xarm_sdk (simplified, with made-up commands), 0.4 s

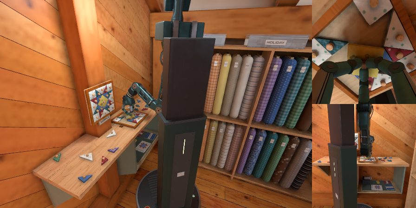R 336 239 50, 0 0 -100, -27 -96 0, 8, tips 0 -13 151, 11 6 151, -10 6 151. Base. Camera -746 324 635, 87 -25 -42, -27 -96 1
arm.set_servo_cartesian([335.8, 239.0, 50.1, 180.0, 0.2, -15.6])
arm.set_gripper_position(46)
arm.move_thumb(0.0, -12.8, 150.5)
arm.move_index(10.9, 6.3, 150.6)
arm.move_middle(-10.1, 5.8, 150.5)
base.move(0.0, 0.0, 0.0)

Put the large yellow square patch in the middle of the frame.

arm.set_servo_cartesian([335.3, 238.7, 34.7, 180.1, 0.1, -15.6])
arm.set_gripper_position(0)
arm.move_thumb(0.0, -3.3, 145.7)
arm.move_index(-2.9, -1.6, 142.6)
arm.move_middle(3.9, -2.6, 141.6)
base.move(0.1, 0.0, 0.0)
